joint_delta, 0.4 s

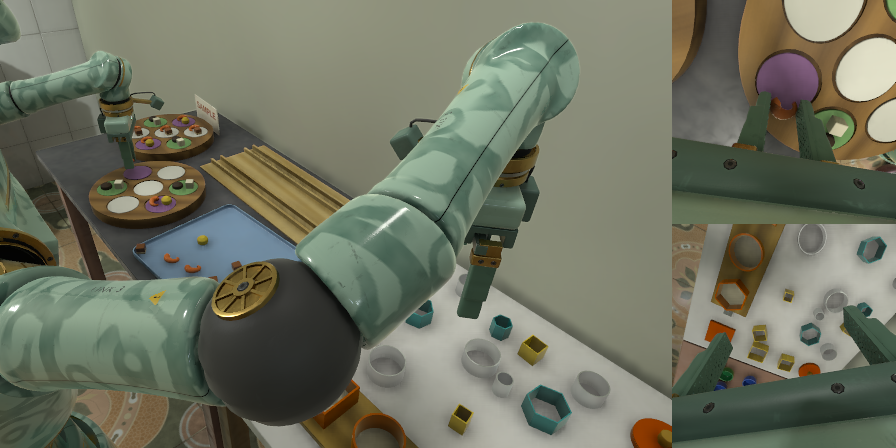R joints 155 62 -125 79 -120 134 -167, 497 -470 295, -1 0 -100, 77 64 0, 110. L joints 47 68 -26 112 126 -133 -129, 451 401 60, 0 -1 -100, -49 -87 1, 26. Torso joints 217. Base. Camera 117 -653 634, 56 58 -59, 74 -67 5

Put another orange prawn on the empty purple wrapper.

L496497500499492503501499 B500500500
